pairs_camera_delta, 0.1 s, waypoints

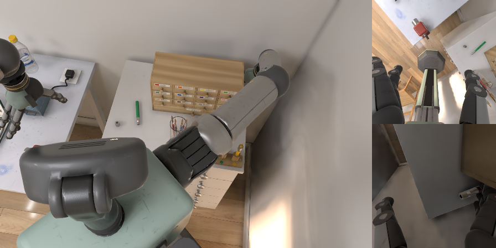R 273 -180 1407, -29 27 92, -92 -33 -19, 126, tips 0 -92 135, 23 91 136, 0 90 136, -23 90 137. L -432 -34 873, -5 47 88, 75 -56 35, 126, tips 0 76 145, 23 -101 130, 0 -74 147, -23 -101 130. Base. Camera 1125, 5 -47 -88

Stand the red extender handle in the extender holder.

R: position x=+15 y=+5 z=+0 rotation rx=+0.0 ry=+0.8 rz=-0.4 thumb thumb_x=+0 thumb_y=+0 thumb_z=-1 index index_x=+0 index_y=-2 index_z=+1 middle middle_x=+0 middle_y=-3 middle_z=+3 ring ring_x=+0 ring_y=+0 ring_z=-1 | L: position x=+0 y=+0 z=+0 thumb thumb_x=+0 thumb_y=+0 thumb_z=+0 index index_x=+0 index_y=-1 index_z=-1 ring ring_x=+0 ring_y=-1 ring_z=-1 | base forward=+0 left=+0 turn_left=+0.0
